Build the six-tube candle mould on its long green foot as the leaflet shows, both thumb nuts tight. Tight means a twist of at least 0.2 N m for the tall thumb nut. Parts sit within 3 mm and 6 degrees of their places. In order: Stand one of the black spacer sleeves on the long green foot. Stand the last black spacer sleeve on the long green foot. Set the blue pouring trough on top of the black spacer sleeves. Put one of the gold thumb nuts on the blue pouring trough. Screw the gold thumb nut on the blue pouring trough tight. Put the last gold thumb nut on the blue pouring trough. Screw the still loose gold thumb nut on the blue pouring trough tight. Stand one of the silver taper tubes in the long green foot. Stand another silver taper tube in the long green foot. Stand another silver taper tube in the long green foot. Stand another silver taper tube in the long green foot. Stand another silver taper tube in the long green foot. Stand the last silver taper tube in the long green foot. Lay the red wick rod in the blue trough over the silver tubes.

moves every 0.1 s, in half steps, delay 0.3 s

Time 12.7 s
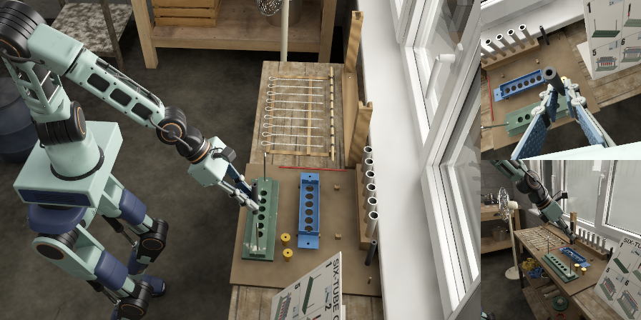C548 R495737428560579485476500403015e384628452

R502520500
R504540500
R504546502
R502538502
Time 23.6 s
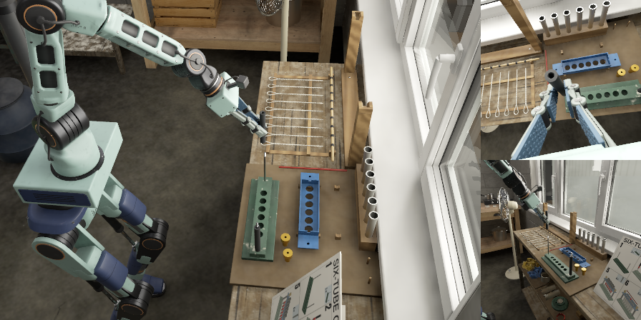C548 R502735490561579499499500400015e392626472

R504520500
R508540502
R508546502e540512493
R502538502
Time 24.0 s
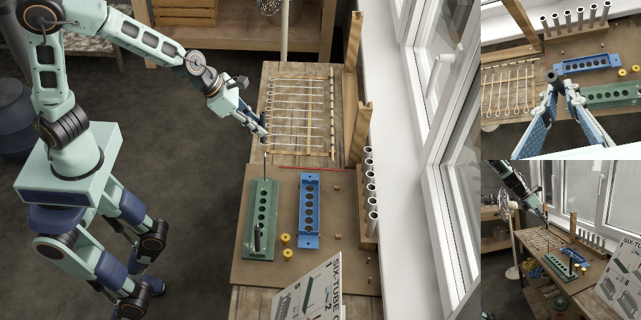C548 R502737490561579499499500400015e393626472

R498522500
hold
hold
hold
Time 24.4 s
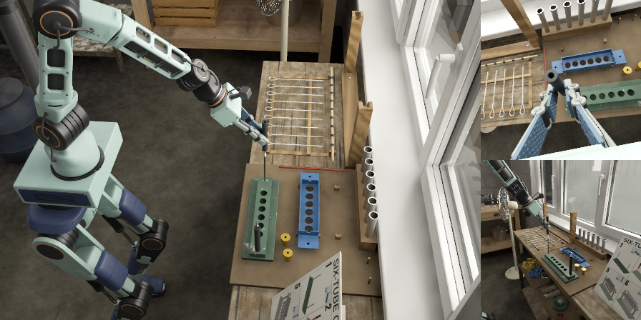C548 R503745490561579500499500400015e400628471

hold
R500502500
R500506498500500502500
R500510498
R502512498
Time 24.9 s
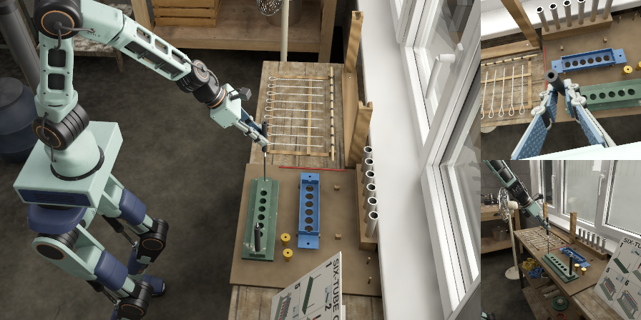C548 R503745490561579499499500400015e400628471

R500512500
R500512502
R500512500500502500500
R500510498
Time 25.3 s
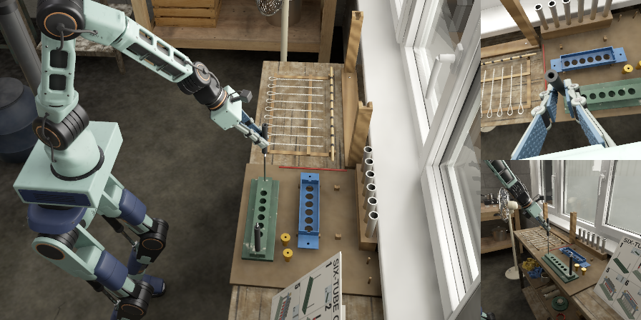C548 R503747490560580499499500400015e402629471

hold
hold
R498518498
R498540498498500500500
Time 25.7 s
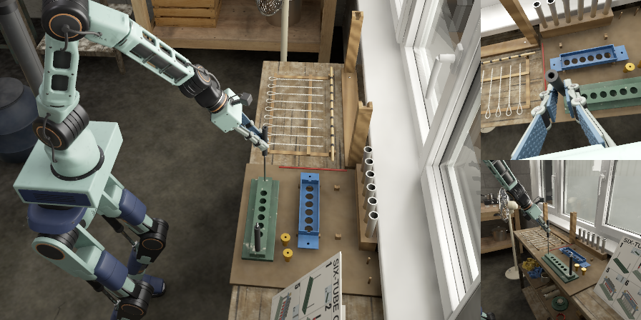C548 R503749490560580499499500400015e404630471

R500560498
R498570498
R498572498
R498572498
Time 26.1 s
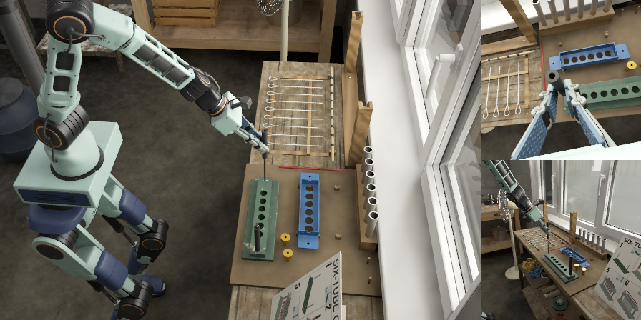C548 R503757490561580499499500400015e410633468

R498568498
R498562498500500500500
R498548498
R498532498500500500527
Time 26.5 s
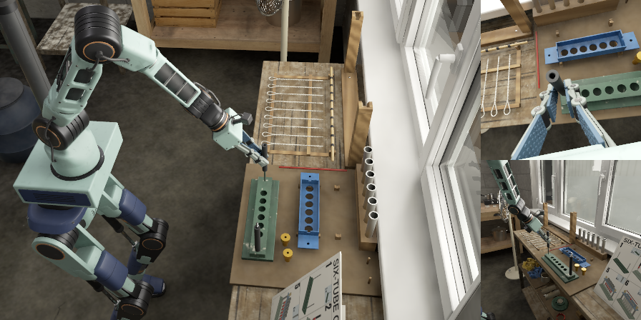C548 R503770490561580499499500400015e424642460

R498514498
hold
R500500500
hold
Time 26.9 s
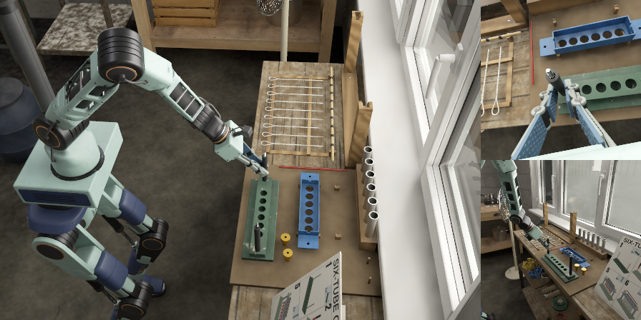C548 R503779490561579499499500400021e431649456

hold
hold
hold
R500480500
R500454500
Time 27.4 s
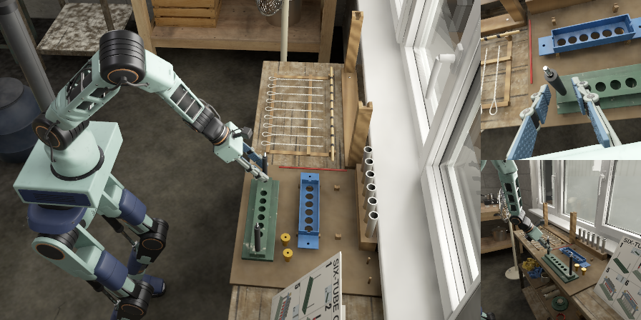C548 R503780490561579499499500400042e431649456

R498430500
R500418498500500502507
R504426496500506504500
R512432494500514504500e447464547
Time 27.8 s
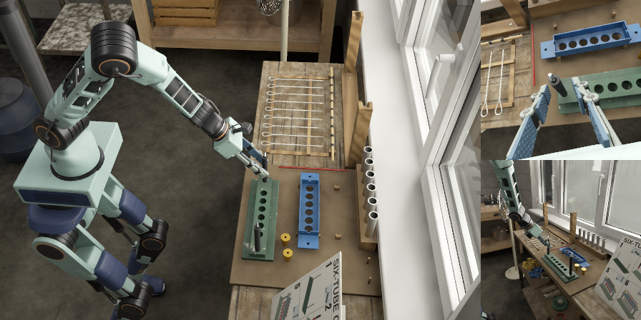C548 R503770490561579499499500400042e423641460

R522450490502524508518e473482527
R530484479504538514500e518510504
R537516473506550518524
R541534469510558522500
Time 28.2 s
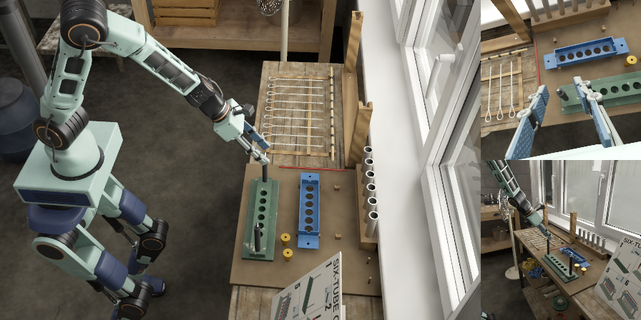C548 R505756488557582494489500401055e411633470

R543538469512560522510
R545540467514564520500
R547542467516566520500
R549544465520568518500
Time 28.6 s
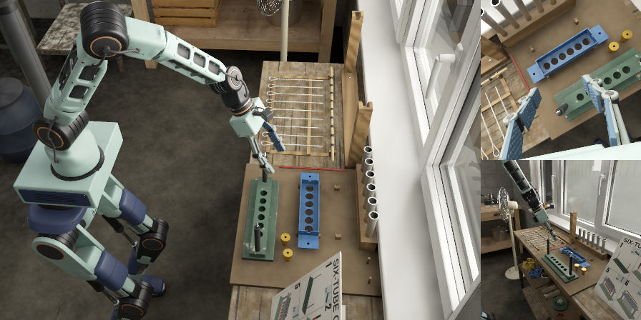C548 R514761482538590479449502414084e426643466

R553544463522570514500
R555544463524572512500
R553542465526570510500
R551540465524566506500
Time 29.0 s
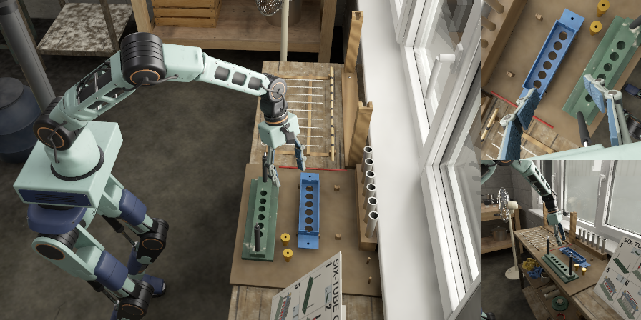C548 R525771474513597480413502452084e443660462

R543532471520554502500
R534522479516542500500
R524514486510526500500
R510506492504512498500
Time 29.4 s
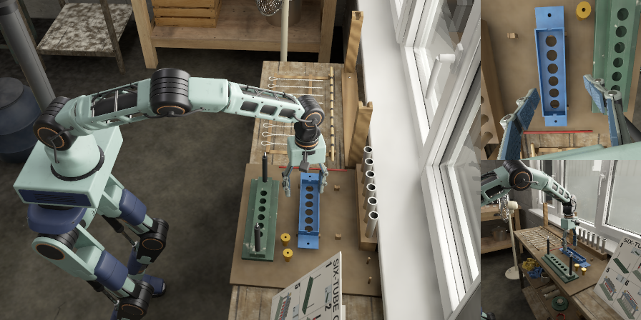C548 R535780467500600495400500499084e453679459

hold
hold
R502500500
hold
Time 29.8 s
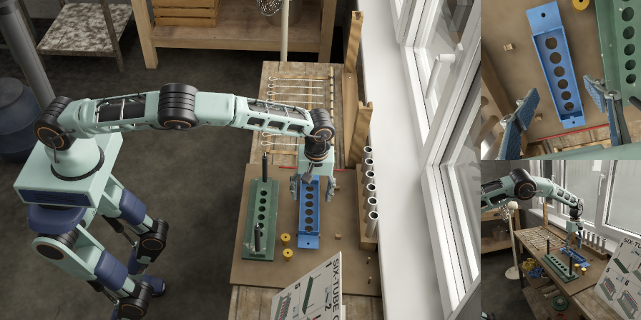C548 R538782465500600500401500512084e455684457

hold
R498516498
R498530498
R498540496
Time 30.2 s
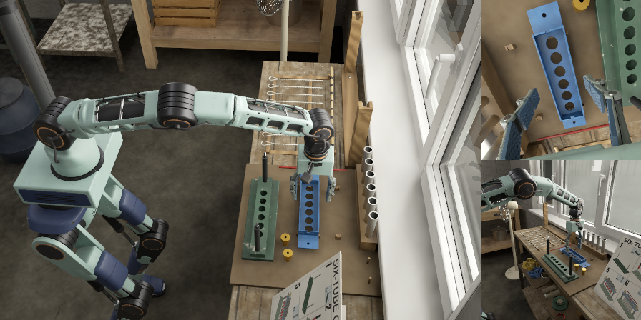C548 R538782465500600500401500512084e455684457

R500540498
R498536500
R500528500
R500514500
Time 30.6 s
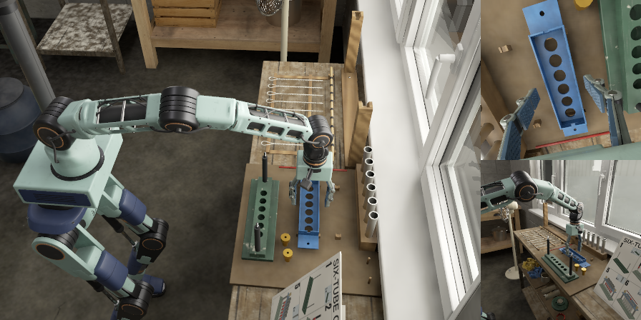C548 R538789465500600500401500511084e456687457

hold
hold
R500500500500500502463
hold
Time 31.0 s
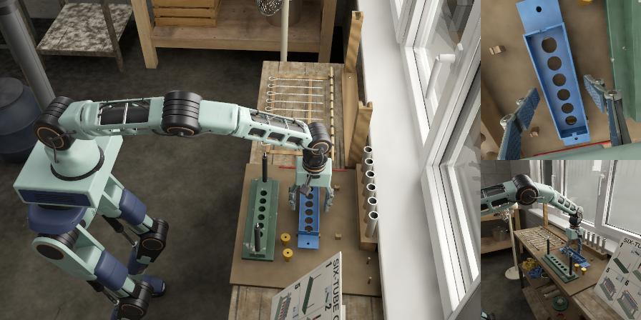C548 R538793465500600500401500511084e457689457

hold
hold
hold
hold
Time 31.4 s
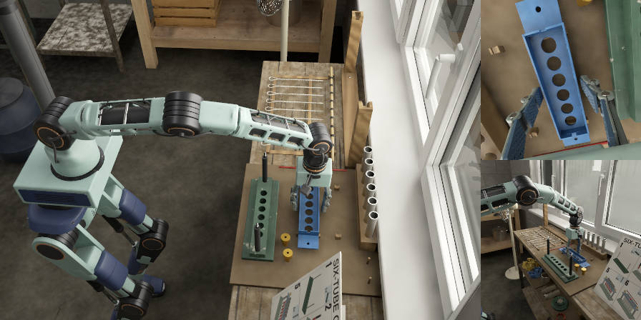C548 R538793465499600500401499511059e457690457

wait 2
R500476500
R498452500
R490424498
R476412496e470434483
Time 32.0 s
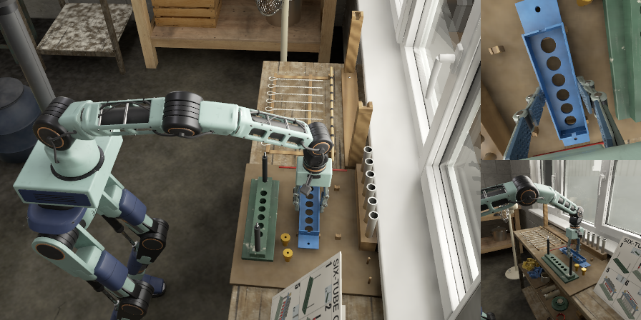C548 R538793465499600500401499511058e457689457

R460406493
R444410489500500500500
R436412489
R434416491
